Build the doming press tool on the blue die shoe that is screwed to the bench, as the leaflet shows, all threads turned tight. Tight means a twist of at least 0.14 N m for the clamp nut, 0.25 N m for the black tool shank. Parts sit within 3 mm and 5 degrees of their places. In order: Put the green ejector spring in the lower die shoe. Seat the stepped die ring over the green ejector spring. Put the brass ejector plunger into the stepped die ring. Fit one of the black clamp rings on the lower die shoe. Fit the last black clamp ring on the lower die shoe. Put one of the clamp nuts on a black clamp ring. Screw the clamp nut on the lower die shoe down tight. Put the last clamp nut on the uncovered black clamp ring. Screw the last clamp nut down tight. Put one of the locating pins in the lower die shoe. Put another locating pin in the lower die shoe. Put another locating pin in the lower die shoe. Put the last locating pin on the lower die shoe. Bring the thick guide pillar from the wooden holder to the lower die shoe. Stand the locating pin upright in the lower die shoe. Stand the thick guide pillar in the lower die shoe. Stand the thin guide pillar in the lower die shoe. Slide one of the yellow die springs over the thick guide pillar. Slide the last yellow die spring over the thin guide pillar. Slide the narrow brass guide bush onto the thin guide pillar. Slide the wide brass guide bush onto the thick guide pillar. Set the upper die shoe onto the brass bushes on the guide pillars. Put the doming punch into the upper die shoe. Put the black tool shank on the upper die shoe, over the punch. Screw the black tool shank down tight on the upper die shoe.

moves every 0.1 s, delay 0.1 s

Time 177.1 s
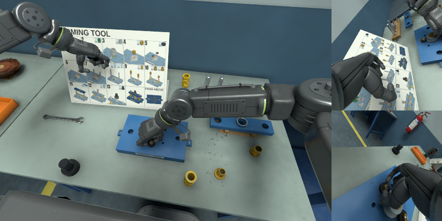C554 R490629305500600500402500479011t512523590i516556593m505537554r492534549l482534544e582566293 L444592356500600500407500462026t513487591i513434592m506463563r491466556l482467550e387550284 E509553

Rt502504500i500494499m500500506r500500505l500499505
hold
Rt500501500i500495500
Rt500498500i500495500
Rt500499500i500499500
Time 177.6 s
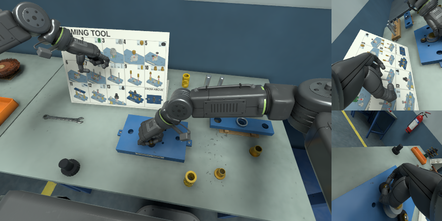C554 R490629305500600500402500479004t514526591i515549592m505537562r492534555l482533550e582566293 L444592356500600500407500462026t513487591i513434592m506463563r491466556l482467550e387550284 E509553

Rt502509496i502492495m500500499r500500499l501500499
Rt502518491i503485489m500500497r500500497l501500498
Rt503522486i504481484
Rm500500497r500500498l501500498
R501499498500502500500t503523486i504479484m500500497r500500498l501500498
